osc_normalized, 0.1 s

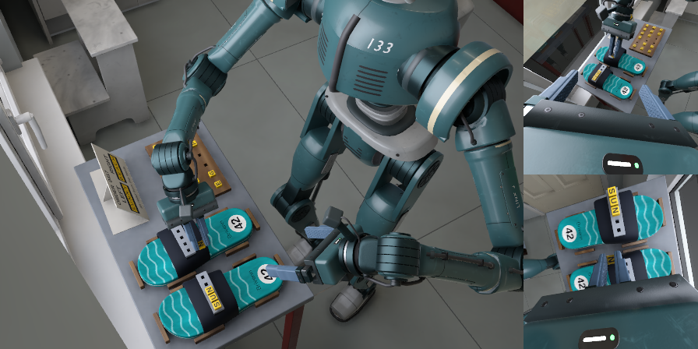R 512 -2 122, 9 45 -89, 98 -21 0, 14. L 439 200 294, 31 -72 -62, -95 -19 -26, 110. Base. Camera 772 495 1179, -37 -43 -83, -77 64 1

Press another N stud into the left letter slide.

[0.056, 0.080, -0.021, 0.000, 0.000, 0.000, 1.00, 0.000, 0.000, 0.000, 0.000, 0.000, 0.000, -1.00, 0.000, 0.000, 0.000]
